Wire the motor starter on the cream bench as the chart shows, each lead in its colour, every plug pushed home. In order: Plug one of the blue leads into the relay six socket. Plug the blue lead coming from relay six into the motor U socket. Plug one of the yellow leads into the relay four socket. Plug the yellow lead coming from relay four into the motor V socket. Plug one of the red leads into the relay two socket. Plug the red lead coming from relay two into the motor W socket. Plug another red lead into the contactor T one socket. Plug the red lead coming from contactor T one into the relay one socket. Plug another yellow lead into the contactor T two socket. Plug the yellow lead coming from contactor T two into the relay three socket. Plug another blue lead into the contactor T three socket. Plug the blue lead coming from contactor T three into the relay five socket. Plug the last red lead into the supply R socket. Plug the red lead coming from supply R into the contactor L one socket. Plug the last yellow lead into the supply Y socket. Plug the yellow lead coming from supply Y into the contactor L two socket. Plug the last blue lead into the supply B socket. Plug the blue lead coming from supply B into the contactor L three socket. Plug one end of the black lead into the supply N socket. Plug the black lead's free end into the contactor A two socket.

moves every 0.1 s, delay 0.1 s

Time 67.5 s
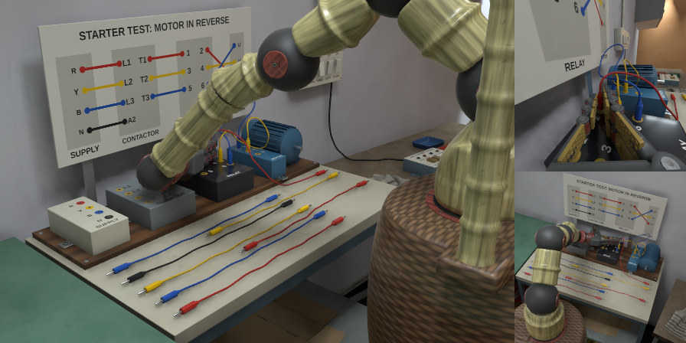C521 R471611597535511593594501465011e518535493

R504509498
R504511497497500500500
R505513497496500500500
R505512497
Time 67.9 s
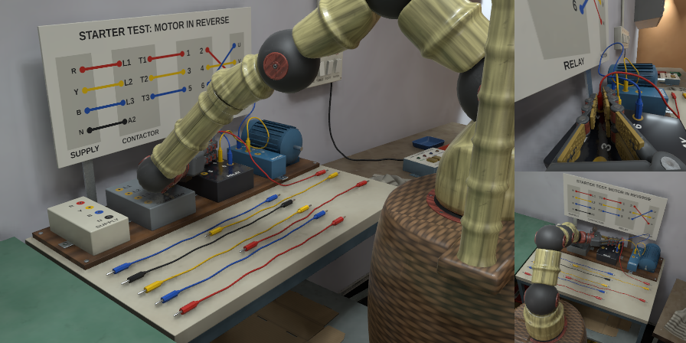C521 R471612597535511593594502465011e518536493

Re500507499
R506512497496500500500
hold
hold
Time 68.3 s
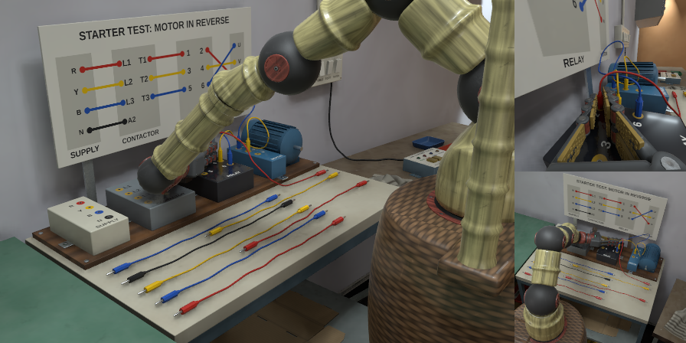C521 R471613597534512593594502466011e518537493

R504504498498501500500
R503499499499501500510
R502498499499500500509
hold
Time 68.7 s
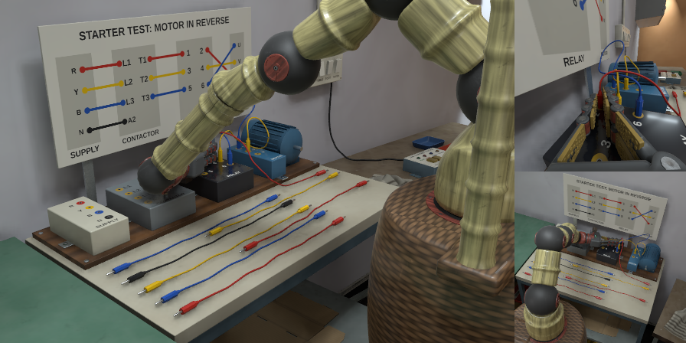C521 R471613597534512593594502465011e518537493

hold
hold
hold
hold
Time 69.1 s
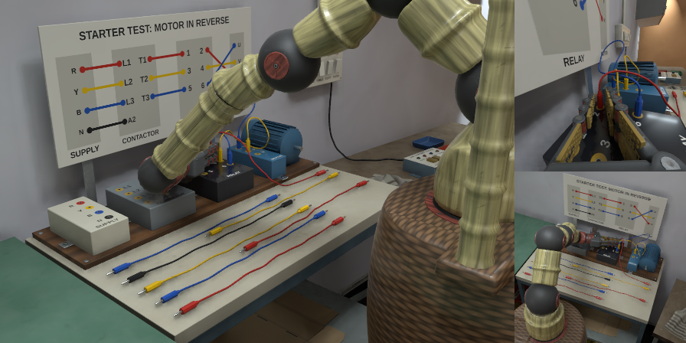C521 R471613597534513593594501466020e518536492

hold
R498492490
R494484478500501501500
R490473467499503505500
R490465464498506511500e497478481
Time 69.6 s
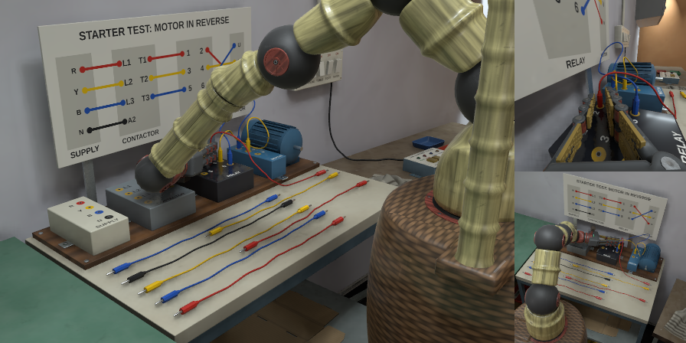C521 R470611592534513593594502465020e518533490

R499460469497509519500
R512461478496513526500
R530472494496516530500
R543483507496519532500
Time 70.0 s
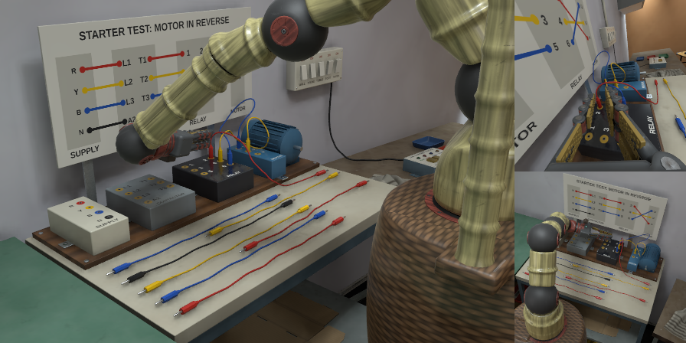C521 R469596579540526588586523455020e521518483

R548493514497523532500
R544495515498526531500
R540498514499529530500
R538499513500531529500
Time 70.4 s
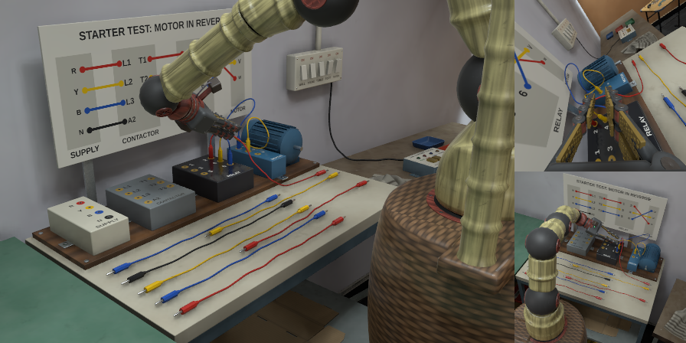C521 R487592583547549573550553432020e533506486

R537500512500533528500
R536500512501534527500
R534500512502535526500
R533500512503536525500
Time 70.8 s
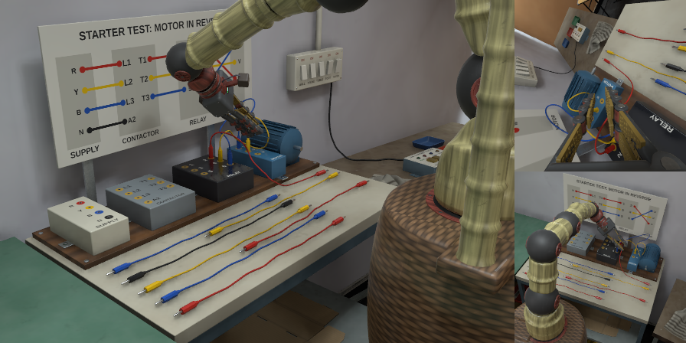C521 R502593589552569550490563423020e541502493

R531501512504537523500
R531502512504538522500
R531502512504538521500
R531502513504538520500
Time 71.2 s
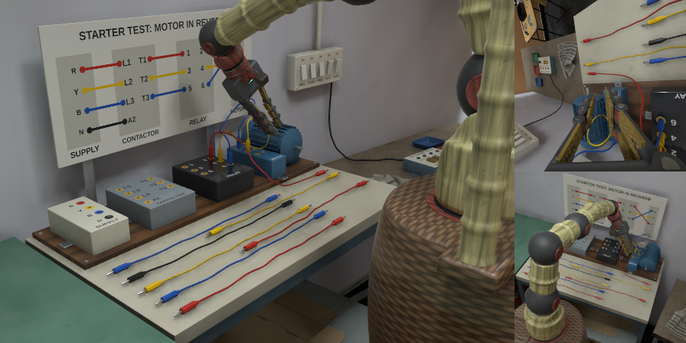C521 R515594594546585528433553449020e549499500

R530503512504539519500
R529504513504540518500
R530505514505539516500
R532507514505539515500
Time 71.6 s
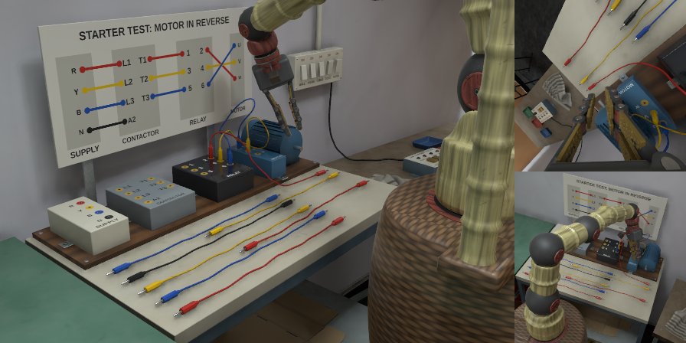C521 R527596600531595511405531500020e559498507

R533511515504538515500
R533515515504536515500
R526523513504531513500
R518530508503525510500
